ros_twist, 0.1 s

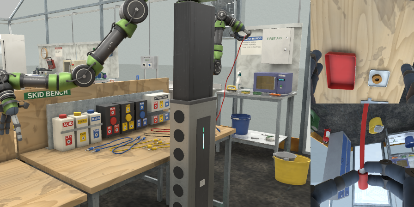R -39 -722 662, -16 -73 -66, 98 -18 -4, 7, tips 0 -12 126, 12 11 130, -12 13 130. L 317 714 222, 0 0 -100, -100 0 0, 126, tips 0 75 145, 12 -74 147, -12 -74 147. Base. Camera -933 1217 546, 65 -74 -16, -75 -66 0

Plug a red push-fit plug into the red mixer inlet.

right_twist: {linear: {x: 0.000, y: 0.000, z: 0.000}, angular: {x: 0.00, y: 0.00, z: 0.00}}
right_gripper: {position: 0.000}
right_thumb: {thumb_x: 0.000, thumb_y: 0.000, thumb_z: 0.000}
right_index: {index_x: 0.000, index_y: 0.000, index_z: 0.000}
right_middle: {middle_x: 0.000, middle_y: 0.000, middle_z: 0.000}
left_twist: {linear: {x: 0.000, y: 0.000, z: 0.000}, angular: {x: 0.00, y: 0.00, z: 0.00}}
left_gripper: {position: 0.126}
left_thumb: {thumb_x: 0.000, thumb_y: 0.000, thumb_z: 0.000}
left_index: {index_x: 0.000, index_y: 0.000, index_z: 0.000}
left_middle: {middle_x: 0.000, middle_y: 0.000, middle_z: 0.000}
cmd_vel: {linear: {x: 0.000, y: 0.000}, angular: {z: 0.00}}
